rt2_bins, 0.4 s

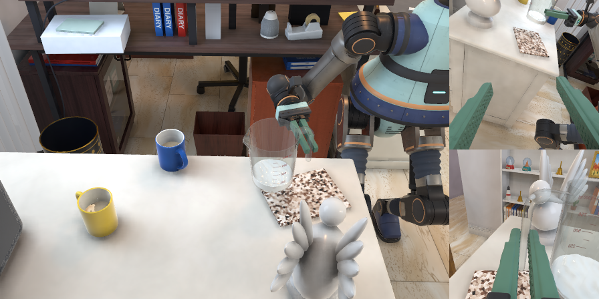R 400 -404 159, 95 27 -13, 27 -96 -2, 9. L 468 82 216, -4 -91 -41, -89 -15 43, 80. Camera 1149 -593 813, -75 -2 -66, -3 100 0

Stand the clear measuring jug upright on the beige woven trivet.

0 114 168 104 117 124 152 255 128 128 128 128 128 128 0
